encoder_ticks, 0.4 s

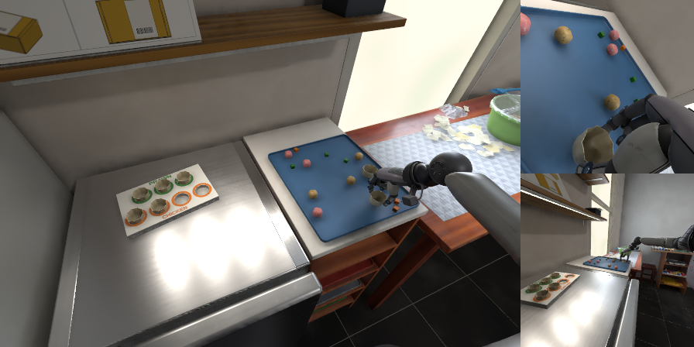R joints 115 106 65 93 -83 -54 -22, 407 -497 42, 0 0 -100, 99 12 0, 24, tips 13 12 105, 12 61 105, 5 36 59, -8 34 52. Torso joints 737. Base. Camera 125 -34 562, 66 -27 -71, -38 -92 0
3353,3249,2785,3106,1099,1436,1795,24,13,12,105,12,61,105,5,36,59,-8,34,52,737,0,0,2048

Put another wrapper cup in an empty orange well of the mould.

3351,3193,2831,3236,1006,1403,2011,9,13,14,104,13,57,105,5,36,59,-8,34,52,737,0,0,2048
